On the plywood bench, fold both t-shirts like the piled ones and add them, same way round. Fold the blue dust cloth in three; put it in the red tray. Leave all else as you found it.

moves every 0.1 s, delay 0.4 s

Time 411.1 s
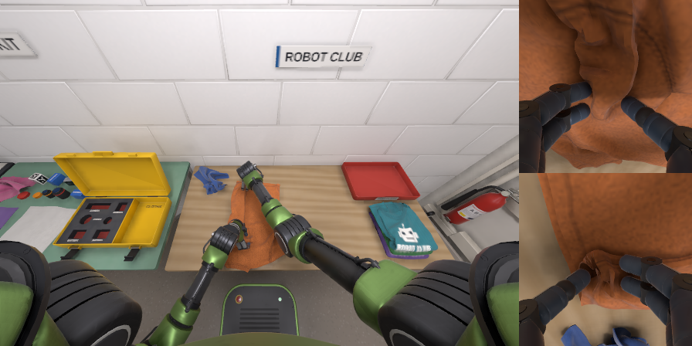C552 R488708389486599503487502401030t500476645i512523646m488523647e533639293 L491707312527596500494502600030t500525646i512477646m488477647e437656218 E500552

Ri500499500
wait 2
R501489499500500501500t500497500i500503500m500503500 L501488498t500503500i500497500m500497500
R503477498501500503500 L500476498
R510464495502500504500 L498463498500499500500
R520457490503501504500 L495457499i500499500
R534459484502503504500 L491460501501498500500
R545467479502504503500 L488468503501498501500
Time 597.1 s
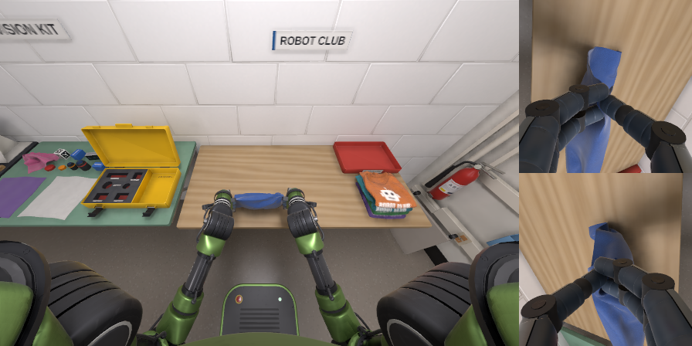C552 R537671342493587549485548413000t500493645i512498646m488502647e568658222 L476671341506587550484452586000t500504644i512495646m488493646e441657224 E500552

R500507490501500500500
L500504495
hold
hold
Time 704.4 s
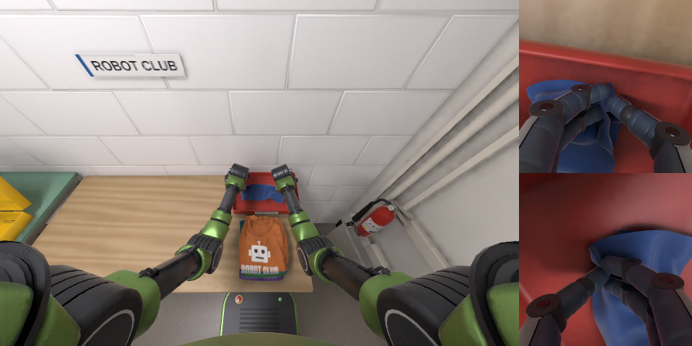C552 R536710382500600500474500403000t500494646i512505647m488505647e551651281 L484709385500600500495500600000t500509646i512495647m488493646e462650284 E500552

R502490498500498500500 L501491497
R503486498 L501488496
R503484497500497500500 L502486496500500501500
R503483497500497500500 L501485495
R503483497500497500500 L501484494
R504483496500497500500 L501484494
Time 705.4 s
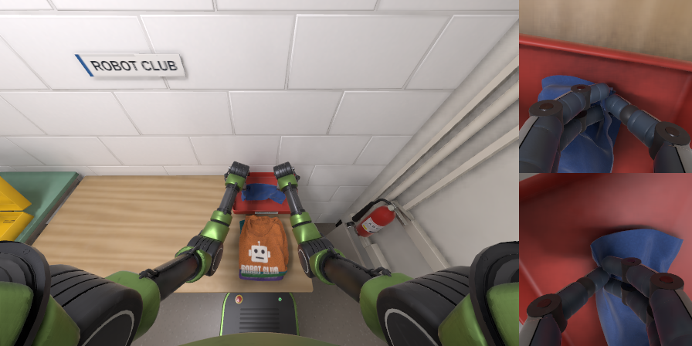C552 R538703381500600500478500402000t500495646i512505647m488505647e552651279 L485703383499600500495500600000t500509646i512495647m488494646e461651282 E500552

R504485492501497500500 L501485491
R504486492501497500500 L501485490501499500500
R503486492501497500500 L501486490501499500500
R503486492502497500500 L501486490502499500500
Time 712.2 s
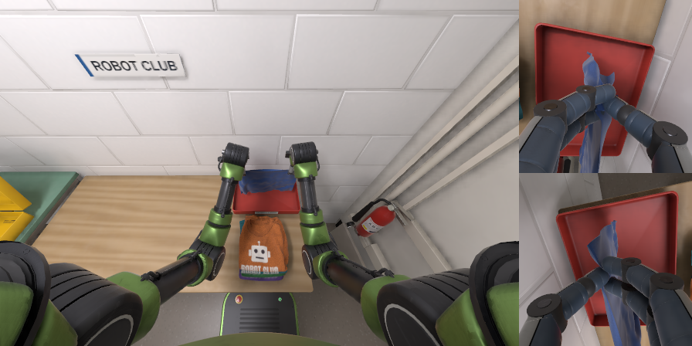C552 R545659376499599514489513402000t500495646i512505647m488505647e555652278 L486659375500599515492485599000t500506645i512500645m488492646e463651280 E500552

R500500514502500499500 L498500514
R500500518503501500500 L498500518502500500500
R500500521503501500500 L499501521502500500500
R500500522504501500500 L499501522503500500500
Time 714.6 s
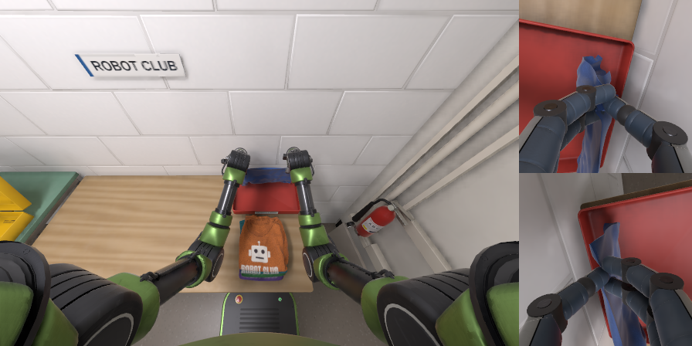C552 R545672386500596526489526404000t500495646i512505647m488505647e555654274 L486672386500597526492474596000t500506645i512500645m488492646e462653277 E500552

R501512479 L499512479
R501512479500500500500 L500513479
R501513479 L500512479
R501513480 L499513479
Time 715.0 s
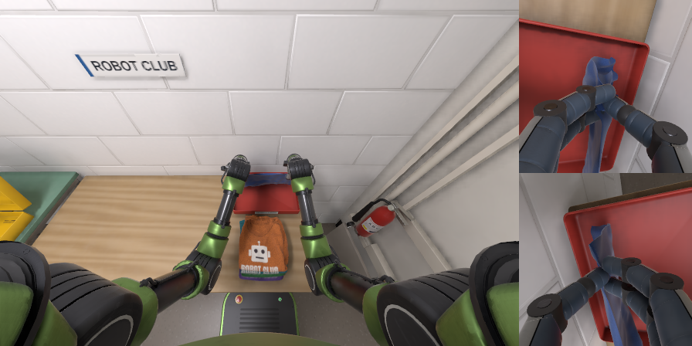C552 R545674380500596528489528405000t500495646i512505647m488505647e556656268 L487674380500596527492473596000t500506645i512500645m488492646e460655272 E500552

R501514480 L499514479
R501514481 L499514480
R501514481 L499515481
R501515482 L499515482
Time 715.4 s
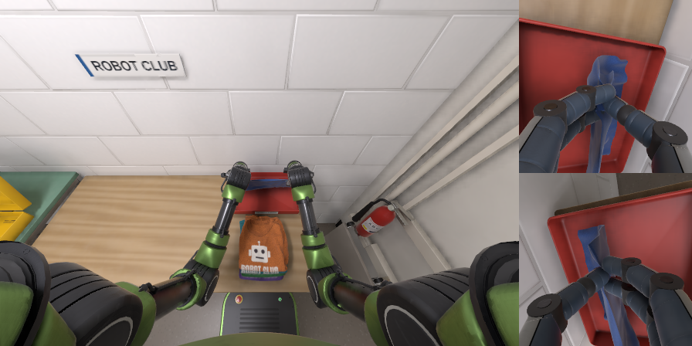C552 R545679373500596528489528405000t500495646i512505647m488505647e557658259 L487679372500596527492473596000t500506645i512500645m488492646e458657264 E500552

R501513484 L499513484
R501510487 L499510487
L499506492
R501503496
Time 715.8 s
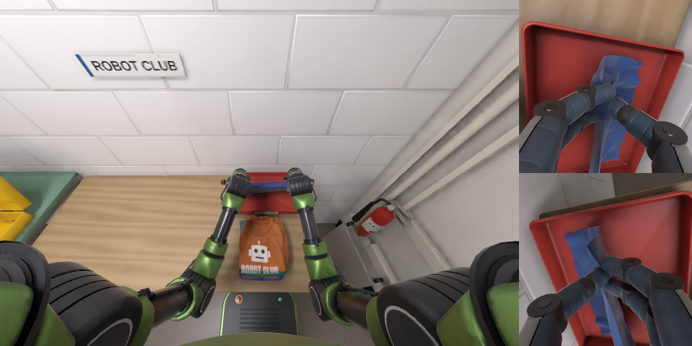C552 R545684367500596528489528405000t500495646i512505647m488505647e558659253 L487684367500596527492473596000t500506645i512500645m488492646e456659258 E500552

hold
L499501499
hold
hold
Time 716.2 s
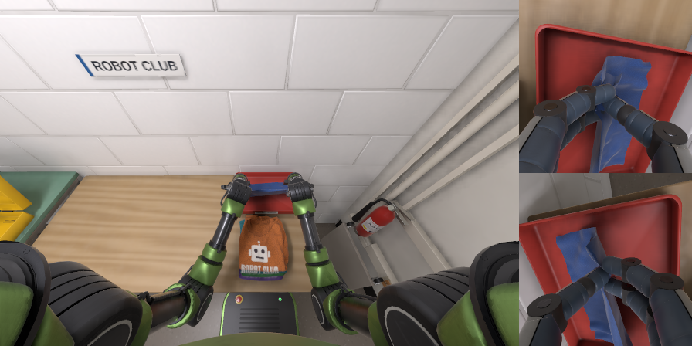C552 R545686364500596528489528405000t500495646i512505647m488505647e559660250 L487686364500596527492473596000t500506645i512500645m488492646e455659255 E500552

R500502499 L499503497500500501500
R500505499499500500500 L500506495
R499510499 L500510494499501501500
R499512500498500500500 L501513494498501501500
R499513503496500500500 L500514498496501501500
R499511506495500500500 L500512503495501501500
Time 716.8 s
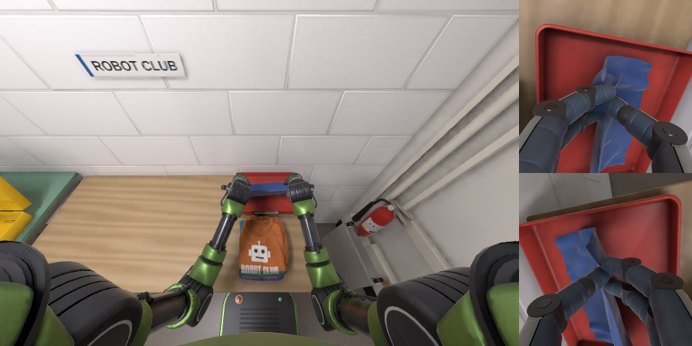C552 R545687364500596528489528405000t500495646i512505647m488505647e559660249 L487687364500596527492473596000t500506645i512500645m488492646e455659254 E500552

R499507511495500500500 L500508509495500500500
R499504514495500500500 L500505513495500500500
R500502516496500500500 L499502515496500500500
R500501516497500500500 L499501516497500500500
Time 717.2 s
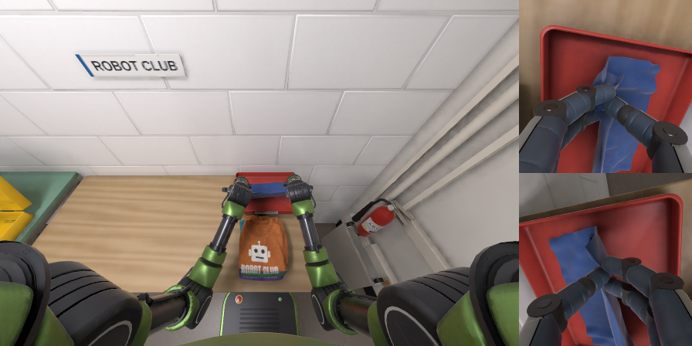C552 R545690365500597525489525404000t500495646i512505647m488505647e558659252 L487691362499597525493475597000t500506645i512500645m488493646e455659255 E500552

R500502516497500500500 L499502516497500500500
R499503516497500500500 L499503516497500500500
R499504516497500500500 L499504516497500500500
R499505516497500500500 L499505516497500499500
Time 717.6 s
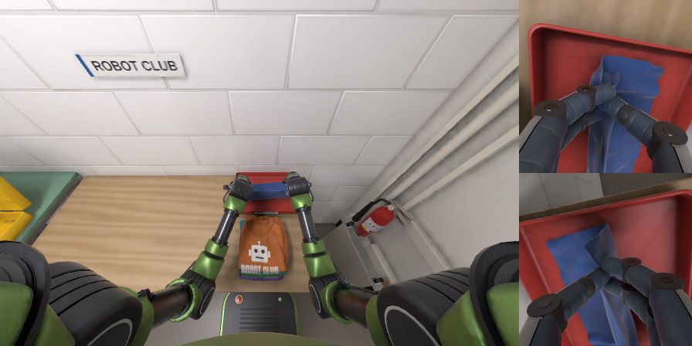C552 R545692368500598520489520403000t500495646i512505647m488505647e558659257 L487693366499598520494480598000t500506645i512500645m488492646e456658259 E500552

R500506515497500500500 L499506515497500499500
R500507514497500500500 L499507515497500500500
R500507514497500499500 L499507514497500500500
R500508514 L499508514
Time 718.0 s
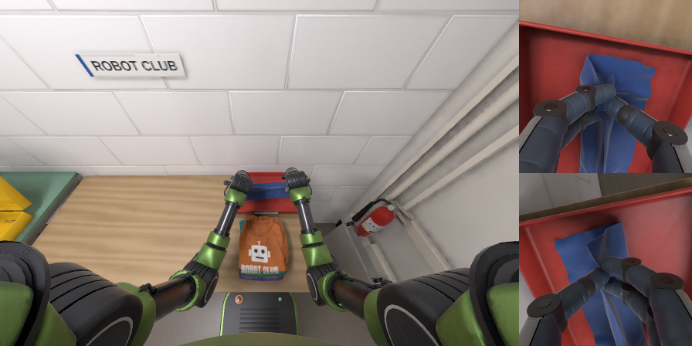C552 R545694374500599516489516402000t500495646i512505647m488505647e557657264 L487694371499599516494484598000t500506645i512500645m488492646e458657265 E500552

R500509514498500500500 L499508513498500500500
R500510513497501500500 L499509513497500500500
R500510513497501500500 L499510512497500500500
R500510512497500500500 L499511512497500500500
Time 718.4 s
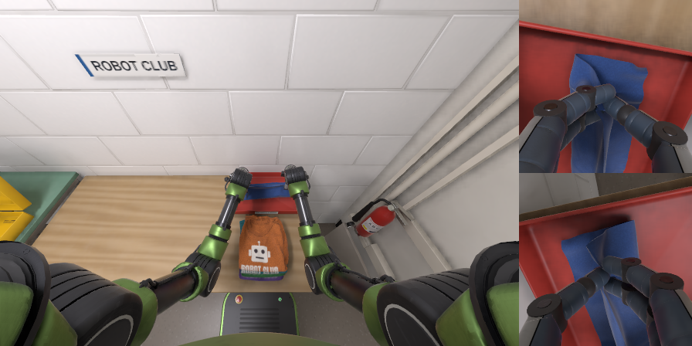C552 R545696379500599512489512401000t500495646i512505647m488505647e556655270 L487696376499599512494488599000t500506645i512500645m488492646e460655271 E500552

R500511511497500500500 L499512511497500500500
R500512510497500500500 L499512511497500500500
R500513510497500500500 L499512510497500500500
R500513509 L499513509
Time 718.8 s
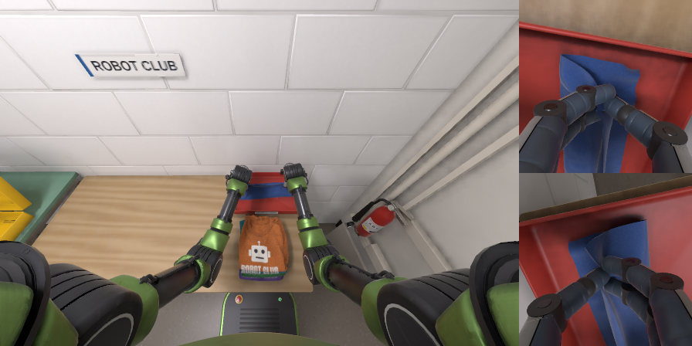C552 R545699384500600509489509401000t500495646i512505647m488505647e555653276 L487699381499600509493491599000t500506645i512500645m488492646e461653277 E500552

R500510507498500500500 L499511507498500499500
R500508505 L499509505
hold
hold
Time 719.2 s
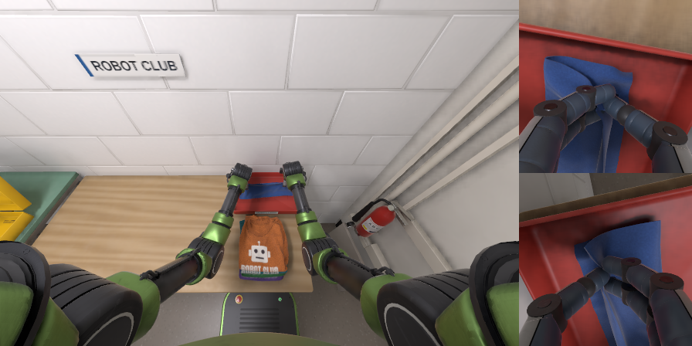C552 R545704388500600505489505401000t500495646i512505647m488505647e555650282 L487704385499600505494495600000t500506645i512500645m488492646e462650283 E500552

R500500499 L500500499
hold
hold
R500500500t500516490i500489494m500487493 L500499500t500487493i500507496m500511496
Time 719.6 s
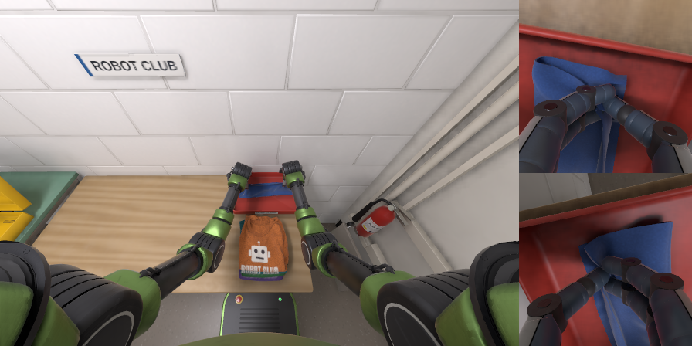C552 R545707389500600503489503401000t500495646i512505647m488505647e554649284 L487707387500600503494497600000t500506645i512500645m488492646e463649284 E500552

R500499502t500504496i500499498m500498497 L499499502t500498497i500496499m500502498
R500499503t500489499i500510500m500511499 L499499503t500511500i500484501m500491500
R500499503t500484500i500514500m500515500 L499499503t500515501i500482501m500488500
R500499503t500484501i500515501m500516501 L500499503t500515502i500484502m500487501
R500498503t500491500i500508500m500508500 L500499502t500508501i500491501m500493501
R500498502t500498500i500503500m500503500 L500499502t500502500m500498500
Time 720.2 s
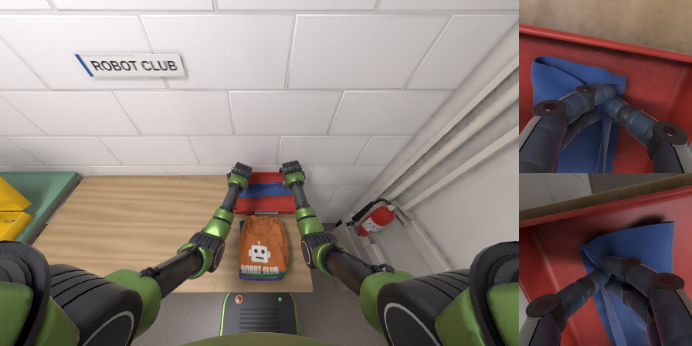C552 R545707390500600503489503401000t500494646i512506646m488505647e554649284 L487707387500600503494497600000t500506645i512499645m488492646e463649285 E500552

R500499502 L500499502
R500499502 L500499503
R501499502 L500499503
R500499502
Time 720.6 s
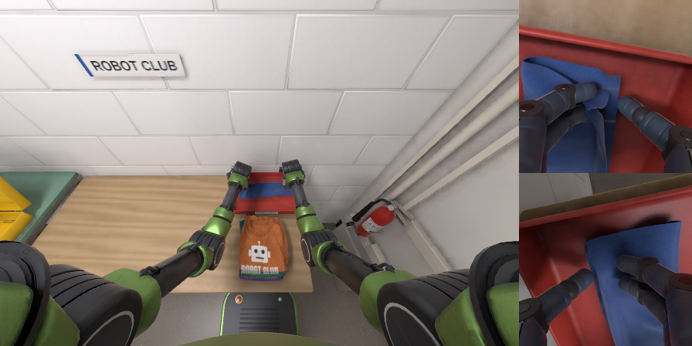C552 R545707391500600503489503401025t500478645i512520646m488520646e554648286 L487707389500600503494497600024t500521646i512481647m488480647e463648286 E500552

hold
R500499500 L499499499
R500499499
hold
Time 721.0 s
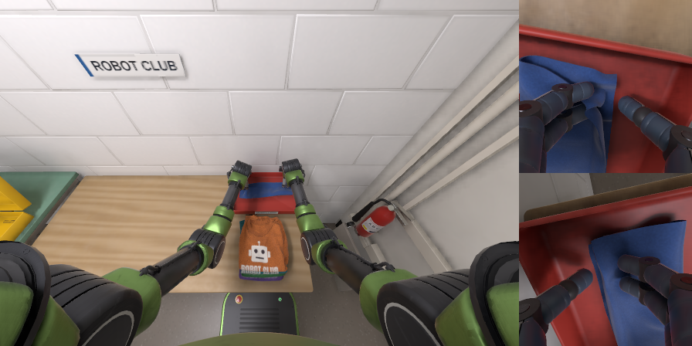C552 R545707392500600503489503401024t500479646i512520646m488520646e554648287 L487707390500600503494497600024t500521646i512480647m488480646e463648287 E500552

hold
R499496499 L500496500
R499493500 L500493500
R499488500 L501488501
R499485501 L500485501
R499483500 L500482501
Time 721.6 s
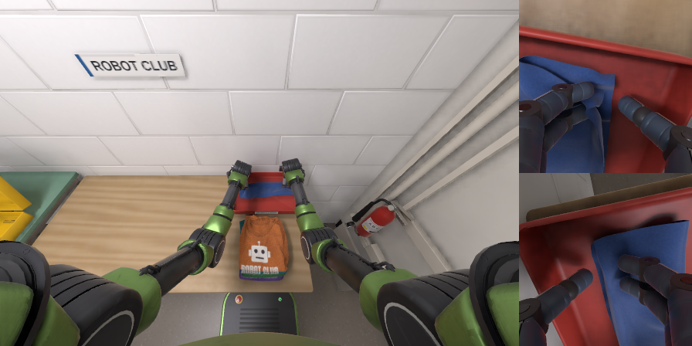C552 R545707393500600503489503401024t500479646i512520646m488520646e554648287 L486707390500600503494497600024t500521646i512480647m488480646e463648287 E500552

R499482500501499500500 L500481500
R499482499 L500481499
R500482498 L499481498
R501482498 L499482498501500500500
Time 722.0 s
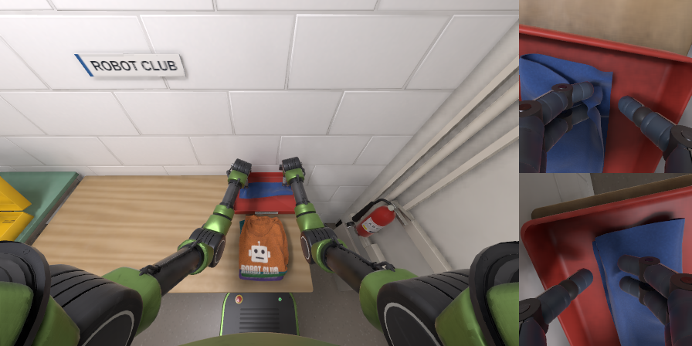C552 R545704393500600503489503401024t500479646i512520646m488520646e554647287 L487704391500600503493497600024t500521646i512480647m488480646e463648288 E500552

R501482497 L498482498
R502481497501500500500 L498482497
R502482496 L497483497501500500500
R502485496 L497485496
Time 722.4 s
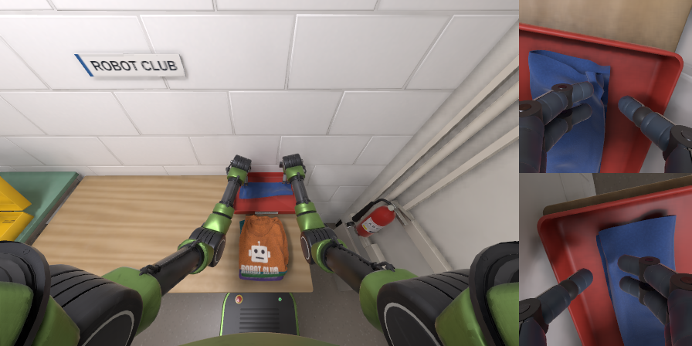C552 R545698393500600504489504401024t500479646i512520646m488520646e554648287 L486698391500600504494496600024t500521646i512480647m488480646e463648288 E500552

R502489497 L498489497
R501493498 L499493498
hold
R500498499
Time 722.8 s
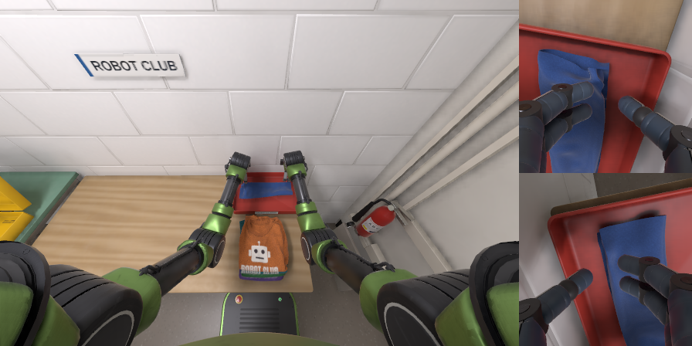C552 R545693392500600505489505401024t500479646i512520646m488520646e554648286 L486693390500600505493495600024t500521646i512480647m488480646e463648287 E500552

hold
hold
R501493495501500500500t500491500i500508500m500508500 L498492495501500500500t500508500i500491500m500492500
R503485491502500500500t500483500i500517500m500516500 L497485490502500500500t500517500i500483500m500483500
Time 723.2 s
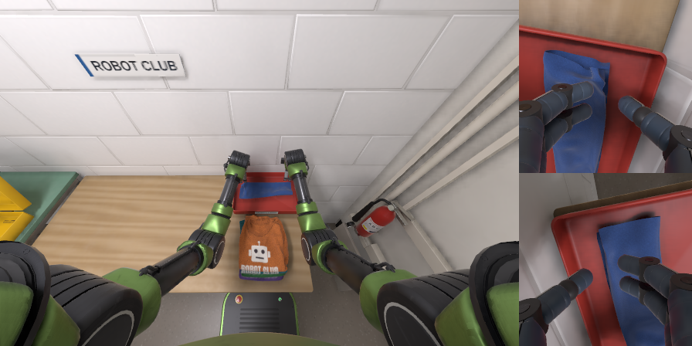C552 R546690392500600505490505401024t500479646i512520646m488520646e555648286 L485690390500600505494495600024t500521646i512480647m488480646e463648287 E500552

R505475485504501500500t500476500i500524500m500524500 L495475484504500500500t500524500i500476500m500476500
R506468481504501500500t500475500i500526500m500526500 L493468480505499500500t500526500i500474500m500474500
R508465477505500500500 L491465477505499500500
R509465475504500500500 L489465475504499501500
R510468472504500500500 L487468472504499501500
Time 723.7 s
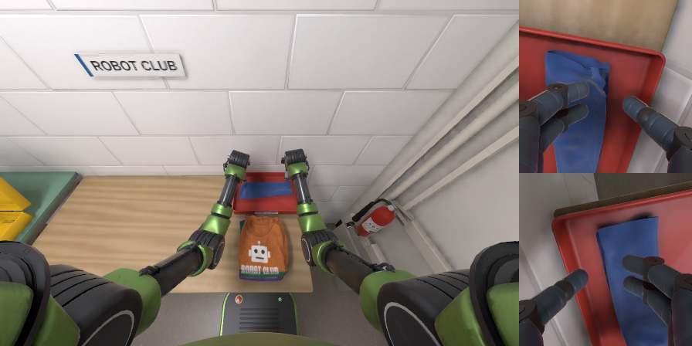C552 R546688390500600506490506401046t500468646i512530647m488530647e555649284 L485687388500600506493494600045t500532646i512469647m488470647e462649284 E500552

R511470471504501500500 L485471470503499500500
R511474468t500499500 L482474468503499500500
R512476467503501500500 L480476467503498500500
R512478466 L478479466503498500500
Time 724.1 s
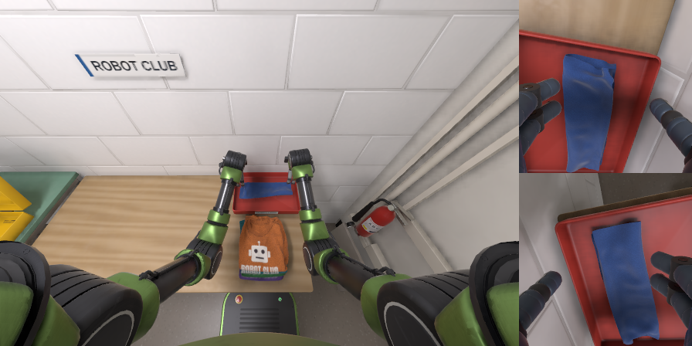C552 R548678385500599511489511401087t500448646i512551647m488552647e556652279 L482678383500599512493488599087t500553646i512448647m488449647e461652280 E500552

R512480466503501500500 L478480466502498500500
R513482466 L477482467502498500500
R513484466502501500500 L475483467502497500500
R513486467502501500500 L473486467502497500500
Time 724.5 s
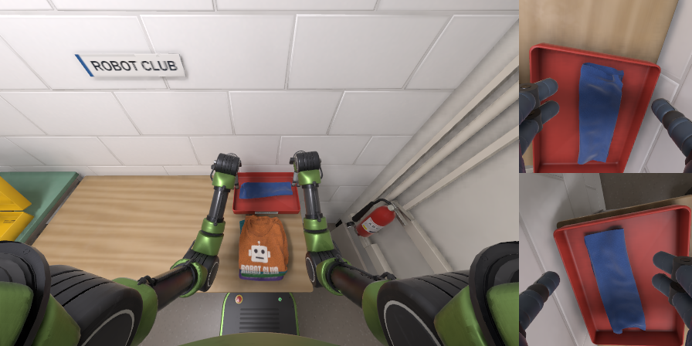C552 R552668374500599516488516402089t500446646i512552647m488553647e558655270 L476668372500599516491484598089t500554646i512447647m488448647e457656270 E500552

R513487467 L473487466501497499500
R513489467501502500500 L472489466501497499500
R513491467501502500500 L472491466501497500500
R513493466 L471493467501497500500
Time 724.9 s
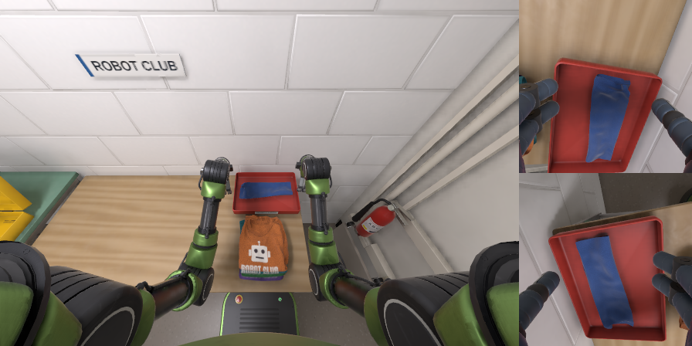C552 R556663364500598519487519403089t500446646i512552647m488553647e559657264 L469663363499598519489481598089t500554646i512447647m488448647e455658264 E500552

R513495467500502500500 L472495468500497500500
R511496472 L475496473500497500500
R509498479 L481498479
R505499488500501500500 L489499487
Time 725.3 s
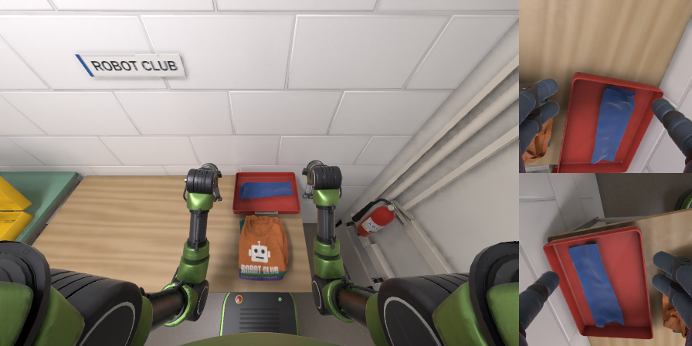C552 R560659354500598521485521403089t500446646i512552647m488553647e560659255 L460659352500598521485480597089t500554646i512447647m488448647e452659255 E500552

hold
hold
hold
hold
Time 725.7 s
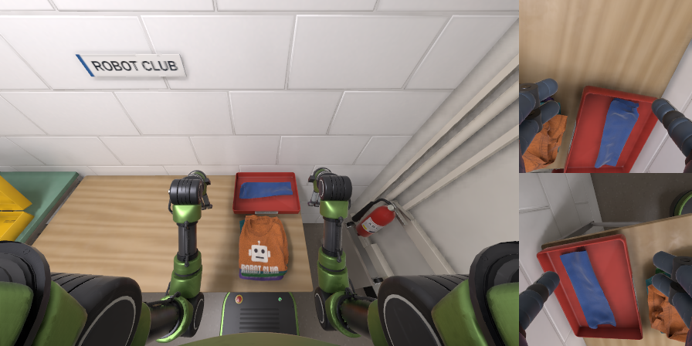C552 R564657345500598521484521404089t500446646i512552647m488553647e560660248 L451657343499598521482479596089t500554646i512447647m488448647e450660247 E500552

hold
hold
hold
hold
